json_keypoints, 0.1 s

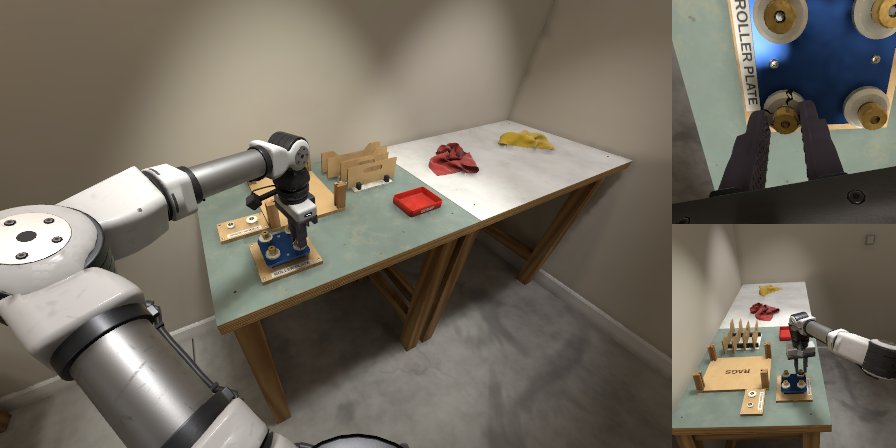R 709 200 74, 0 0 -100, 66 75 0, 23. Base. Camera 254 17 510, 76 15 -63, 19 -98 0
{"arm": {"points": [708.6, 199.5, 193.7, 694.5, 183.3, 73.7, 723.3, 215.8, 73.7]}, "base": [0.0, 0.0, 0.000]}

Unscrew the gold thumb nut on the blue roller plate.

{"arm": {"points": [708.8, 199.5, 193.7, 690.3, 188.7, 73.6, 727.9, 210.3, 73.7]}, "base": [0.0, 0.2, 0.000]}
